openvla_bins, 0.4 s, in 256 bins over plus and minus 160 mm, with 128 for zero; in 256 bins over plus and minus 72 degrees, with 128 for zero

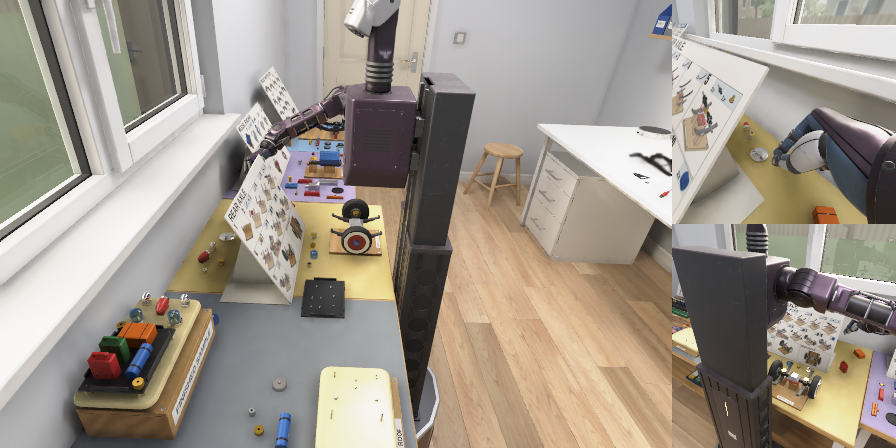R -278 -152 1372, 0 100 -6, -88 -3 -47, 0, tips 12 33 105, 15 41 105, 5 37 61, -8 34 55, -18 33 49. Base. Camera 734, 3 -86 -50

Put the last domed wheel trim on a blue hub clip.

81 178 110 142 79 133 0 128 128 128 128 128 128 128 128 128 128 128 128 128 128 128 128 128 128
